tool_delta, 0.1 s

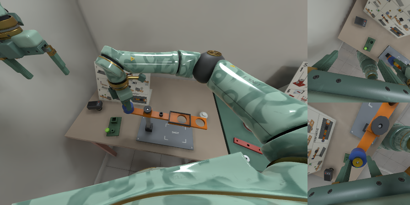R -124 379 282, 0 100 1, 52 1 -85, 42. L -375 222 303, 0 100 1, 98 0 19, 110. Base. Camera 625, 0 79 61, 100 0 0

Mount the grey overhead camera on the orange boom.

R499500495 L500500500 B500500500
